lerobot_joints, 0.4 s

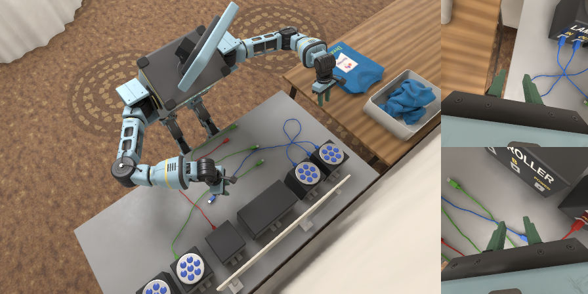R joints 129 41 -89 97 92 -74 7, 591 -153 119, 23 26 -94, 77 -64 1, 36. L joints 119 75 -69 97 84 -89 21, 548 486 162, 34 0 -94, 0 -100 0, 36. Torso joints 308. Base. Camera 917 -373 1233, -40 26 -88, 61 79 -4
{"right_j1.pos": 129.0, "right_j2.pos": 40.7, "right_j3.pos": -88.8, "right_j4.pos": 97.1, "right_j5.pos": 92.0, "right_j6.pos": -74.3, "right_j7.pos": 6.8, "right_grip.pos": 33, "left_j1.pos": 119.4, "left_j2.pos": 75.1, "left_j3.pos": -68.8, "left_j4.pos": 96.8, "left_j5.pos": 83.8, "left_j6.pos": -88.7, "left_j7.pos": 20.6, "left_grip.pos": 33, "t1.pos": 308.5, "forward.pos": 0.0, "left.pos": 0.0, "turn_left.pos": 0.0}

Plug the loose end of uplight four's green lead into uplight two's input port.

{"right_j1.pos": 127.6, "right_j2.pos": 29.0, "right_j3.pos": -88.4, "right_j4.pos": 92.9, "right_j5.pos": 94.0, "right_j6.pos": -73.2, "right_j7.pos": -0.2, "right_grip.pos": 33, "left_j1.pos": 119.4, "left_j2.pos": 75.1, "left_j3.pos": -68.8, "left_j4.pos": 96.8, "left_j5.pos": 83.9, "left_j6.pos": -88.6, "left_j7.pos": 20.6, "left_grip.pos": 33, "t1.pos": 309.5, "forward.pos": 0.0, "left.pos": 0.0, "turn_left.pos": 0.0}
